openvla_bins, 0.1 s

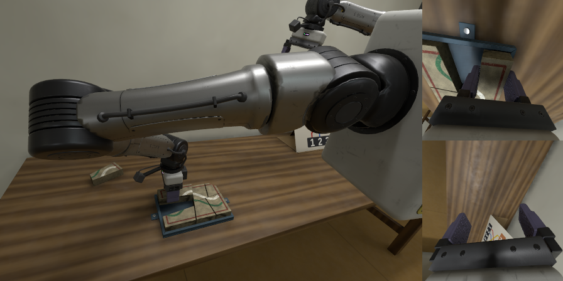R 296 -267 711, -25 86 44, -74 -47 49, 94. L -134 173 694, -11 88 47, -34 -48 81, 49. Base. Camera 536, 10 -88 -47

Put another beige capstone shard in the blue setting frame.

128 128 128 128 128 128 255 128 130 129 128 128 128 105 128 128 128
